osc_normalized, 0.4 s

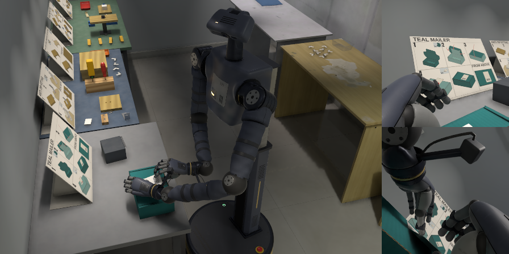R 428 -1 106, 73 -43 -54, 57 -5 82, 24, tips 16 25 124, 21 64 126, 4 64 126, -13 65 122, -28 67 109. L 538 -21 100, 5 -79 -62, -79 35 -50, 41, tips 20 -18 125, 21 -74 125, 4 -74 125, -12 -75 122, -28 -76 109. Base. Camera 889 1216 1327, -37 -72 -59, -89 47 -1

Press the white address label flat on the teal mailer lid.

[-0.252, -0.036, 0.063, -0.001, -0.005, 0.042, 0.47, 0.003, 0.021, 0.009, 0.000, 0.018, 0.000, 0.000, 0.018, 0.000, 0.000, 0.011, 0.000, 0.000, 0.010, 0.000, 0.000, 0.000, 0.000, 0.000, 0.000, 0.000, -0.02, -0.026, -0.014, -0.005, 0.000, 0.000, 0.000, 0.000, 0.000, 0.000, 0.000, 0.000, 0.000, 0.000, 0.000, 0.000, 0.000, 0.000, 0.000]
